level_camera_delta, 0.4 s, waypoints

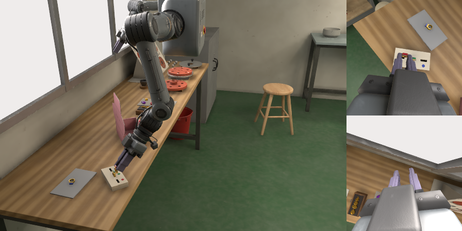R -353 474 1987, -56 83 0, -21 -14 97, 28. L -207 689 1039, -58 75 -32, -46 2 89, 15. Base. Camera 767, 0 42 91, 100 1 0

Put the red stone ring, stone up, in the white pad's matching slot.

R500500500 L506509497502498502485 B500500500
